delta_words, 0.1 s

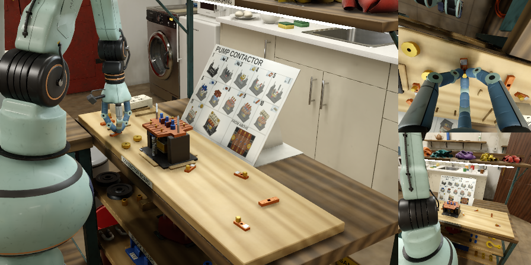R -253 539 1378, 0 100 0, -30 0 95, 5, tips 0 -11 146, 10 6 147, -9 5 146. Base. Camera 589, 0 37 93, 100 0 0

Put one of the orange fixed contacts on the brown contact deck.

R right 3 up 30 near 2 close 1t500516491i479487484m519488486
